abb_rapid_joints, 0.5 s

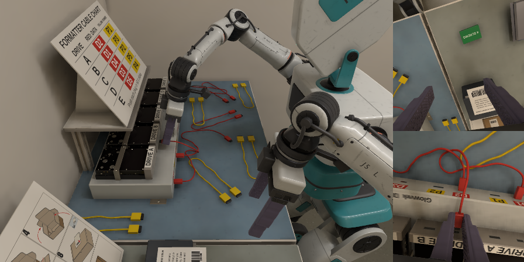R joints 127 15 -122 82 115 -71 63, 559 -88 103, 26 -3 -97, 12 99 0, 14. L joints 151 70 -113 115 115 -100 30, 376 321 208, 25 -7 -97, 26 97 0, 90. Torso joints 244. Base. Camera 540 712 722, -8 -80 -60, -99 11 -1
T_ROB_R: MoveAbsJ [126.6,15.3,-121.5,82.0,115.0,-70.9,62.8], vmax, fine, tool0;
T_ROB_R: g_MoveTo 13.8;
T_ROB_L: MoveAbsJ [151.2,70.3,-113.4,115.1,115.3,-100.1,30.2], vmax, fine, tool0;
T_ROB_L: g_MoveTo 90.0;
Set_torso [244.0];
Set_base [0.0,0.0,0.0];

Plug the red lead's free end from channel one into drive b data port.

T_ROB_R: MoveAbsJ [124.5,14.2,-121.3,77.1,114.6,-71.4,60.4], vmax, fine, tool0;
T_ROB_R: g_MoveTo 0.0;
T_ROB_L: MoveAbsJ [151.0,70.2,-113.5,114.8,115.2,-99.9,30.0], vmax, fine, tool0;
